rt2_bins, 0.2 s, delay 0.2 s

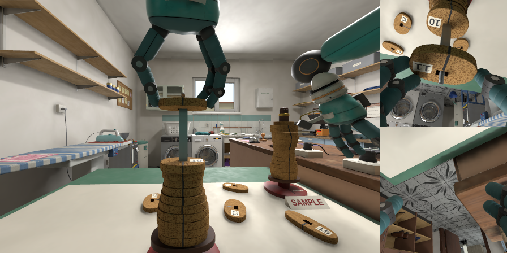R 476 -399 169, -14 -45 -88, 91 -40 6, 94, tips 0 -56 145, 12 55 146, -12 54 146. L 411 7 282, 45 4 -89, -18 98 -5, 66, tips 0 44 145, 12 -45 147, -12 -35 147. Base. Head -1 0. Camera 192 -2 234, 100 -2 0, -2 -100 0

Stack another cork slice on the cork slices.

0 128 128 128 128 128 128 65 128 128 128 128 128 128 128 128 128 128 128 103 128 128 128 150 128 128 128 128 128 128 128 128 128 128 128 128 128 128
